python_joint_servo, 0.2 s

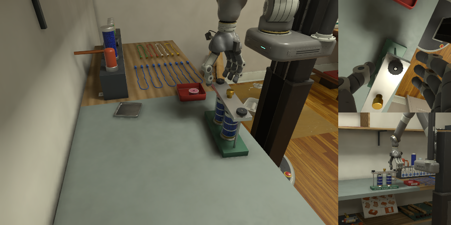R joints -71 21 -46 127 12 46 162, 414 208 191, 0 0 -100, -97 -25 0, 80, tips 0 -52 176, 30 50 178, 0 51 178, -30 50 178. Torso joints 870. Base. Camera 781 907 548, -19 -81 -56, -97 23 -1
arm.servo_j([-1.242, 0.371, -0.794, 2.225, 0.209, 0.807, 2.828])
arm.gripper.move(0.080)
arm.move_thumb(0.000, -0.052, 0.176)
arm.move_index(0.030, 0.050, 0.178)
arm.move_middle(0.000, 0.051, 0.178)
arm.move_ring(-0.030, 0.050, 0.178)
torso.move(0.870)
base.move(0.000, 0.000, 0.000)

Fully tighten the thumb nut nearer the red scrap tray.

arm.servo_j([-1.244, 0.369, -0.796, 2.224, 0.206, 0.810, 2.829])
arm.gripper.move(0.081)
arm.move_ring(-0.030, 0.051, 0.178)
